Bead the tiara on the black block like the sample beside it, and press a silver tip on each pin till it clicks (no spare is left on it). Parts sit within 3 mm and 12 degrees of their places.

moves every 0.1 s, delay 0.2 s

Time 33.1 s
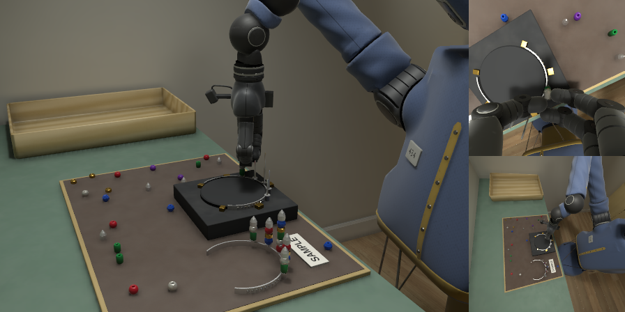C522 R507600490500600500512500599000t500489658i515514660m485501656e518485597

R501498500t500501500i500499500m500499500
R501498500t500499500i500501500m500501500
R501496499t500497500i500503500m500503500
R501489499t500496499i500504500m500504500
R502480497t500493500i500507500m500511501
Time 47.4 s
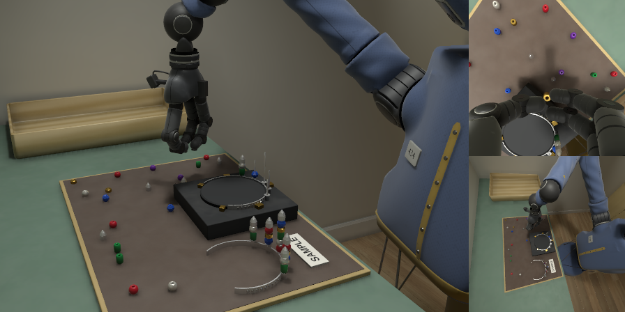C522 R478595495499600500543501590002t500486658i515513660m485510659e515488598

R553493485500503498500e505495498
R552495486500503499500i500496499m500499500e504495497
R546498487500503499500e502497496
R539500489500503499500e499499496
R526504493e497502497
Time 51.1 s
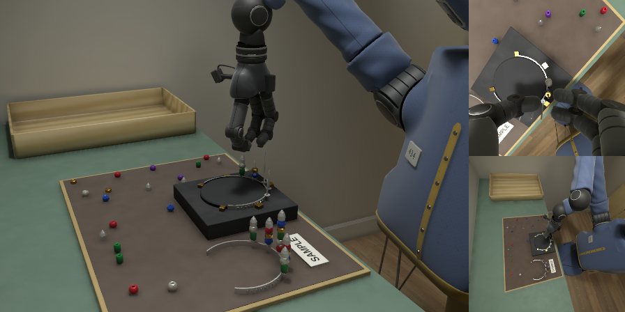C522 R507589488501600500550500587016t500479659i515519661m485518660e520482597

R451505514e493509503
R452507514e491509501
R453511514e489510500
R453512514e488511499
R453515514e487512498
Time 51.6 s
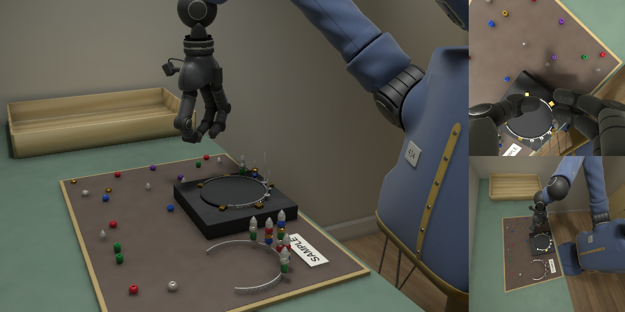C522 R481589496502600499550500587017t500479659i515519660m485519660e518485599

R454517513e486513497
R455518513e485514496
R455520513e484515495
R457523513500500502500e483517495
R459525512e483518495
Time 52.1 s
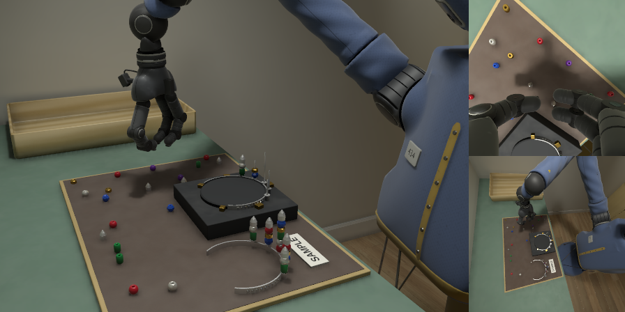C522 R456597504502600500550499587017t500479659i515519660m485519660e512491597

R466526510e484518495
R475525507
R486520504
R494513501
R499505500
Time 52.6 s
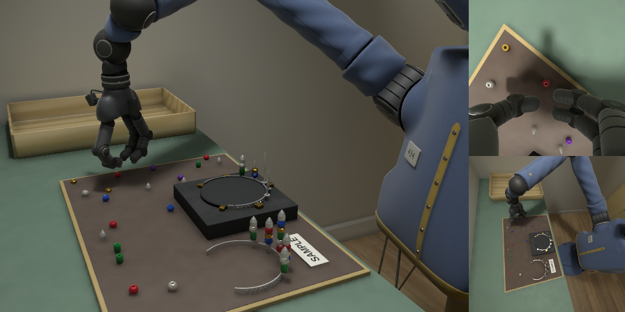C522 R437610510501600500550500587017t500479659i515519660m485519660e504499594

hold
hold
R501499499
R501500499
R501505499
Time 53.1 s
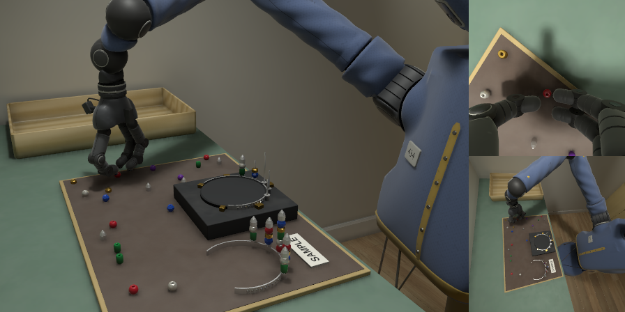C522 R435614511500600500550500587017t500479659i515519660m485519660e503501595

R502510499t500505499i500496500m500496500
R502510499i500495500m500495500
R501506499t500505500m500495500
R501502499t500503500i500495500m500495500
Rt500503500i500495500m500495500
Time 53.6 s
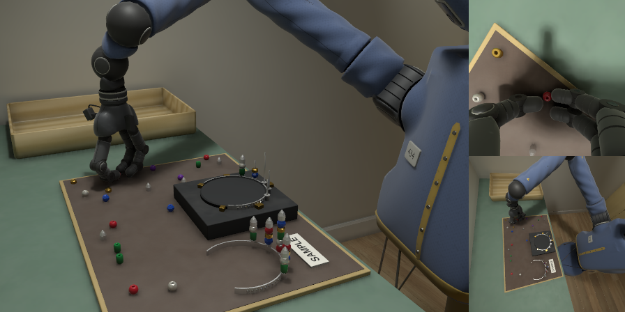C522 R435618510500600500550500587009t500483658i515515660m485515660e501503595

Rt500498500i500501500m500495500
Rt500498500i500501500m500495500
Rt500501500i500499500m500501500
Rt500504499i500497500m500500499
R501499499t500505498i500496499m500500499
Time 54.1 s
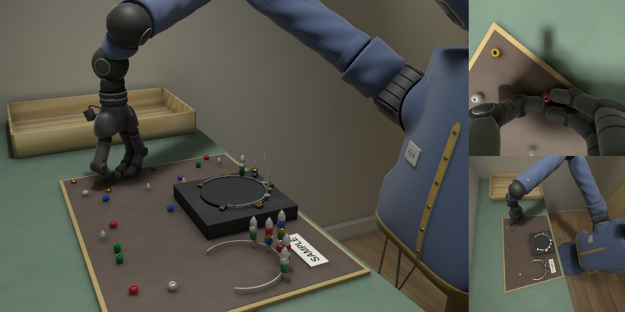C522 R435618510500600500550500587005t500484658i515514660m485509660e501503595

R503492499m500498499
R507483497i500495498
R519473494
R533470490e514483503
R541471487m500499500
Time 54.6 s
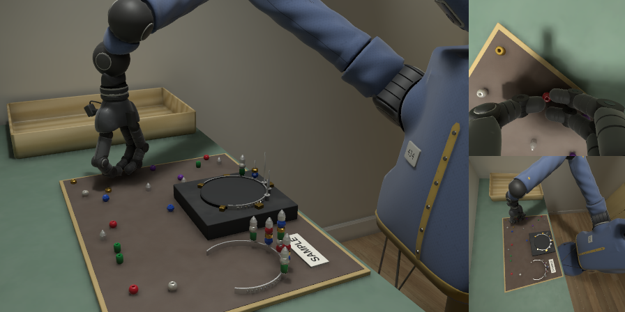C522 R437614510500600499550500587002t500486658i515513660m485508659e502502595

R545475485
R547479485
R548482485e511489504
R549484485e511489502
R550485484e510490502
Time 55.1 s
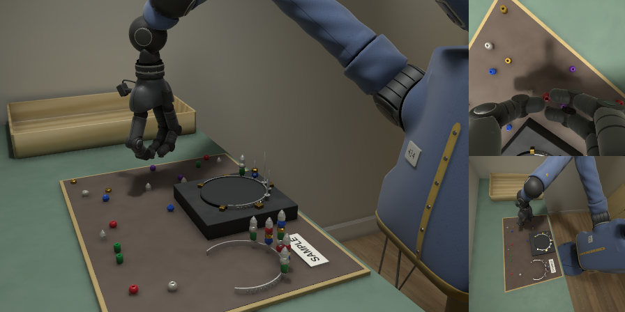C522 R456602504499600500550501587001t500486658i515513660m485507659e510494599

R550486484
R550487484
R550489484
R551490483e507492497
R551492483e507491495
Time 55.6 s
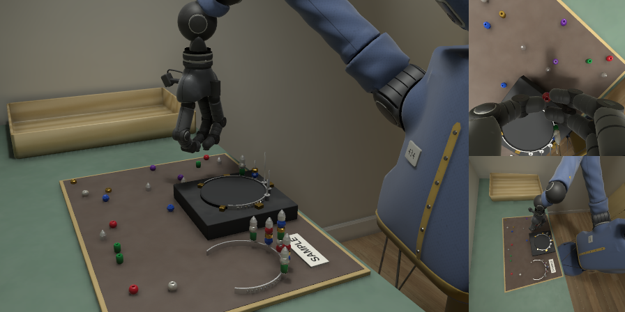C522 R484594495499600500550501587001t500486658i515513660m485507659e516487600

R551493483e505492494
R545497486e502496494
R537500488
R525503492
R515505495
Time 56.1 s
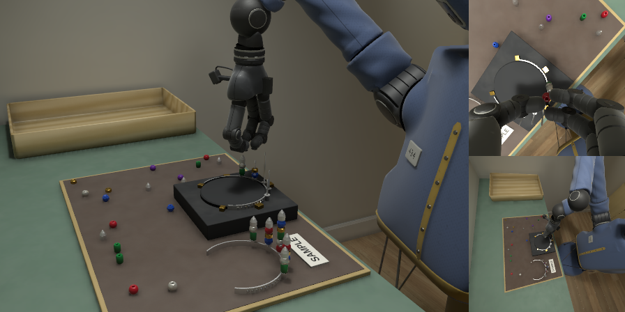C522 R507591488499600500550501587001t500486658i515513660m485507659e520482596

R507504497
R503501498500500499500
hold
hold
R500502499
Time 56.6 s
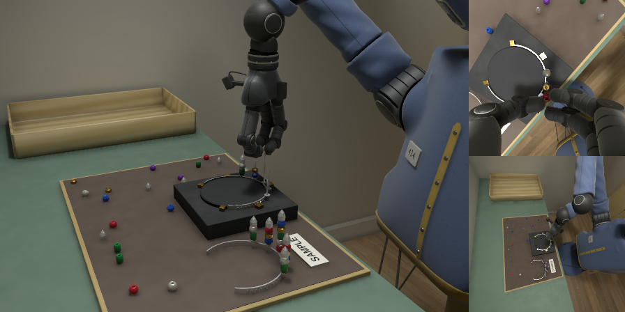C522 R514593486500600500550500587001t500486658i515513660m485507659e519483595

R498506500
R499507500
R500506499
R501505499
R501506499
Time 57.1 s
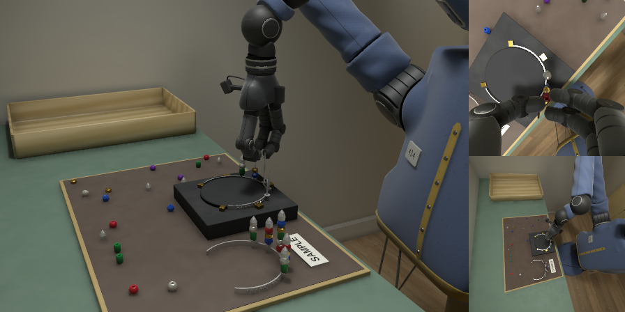C522 R513595486500600500550500587001t500486658i515513660m485507659e518484595

R501507500
R501507500
R501507499
R501506499e498501499
hold
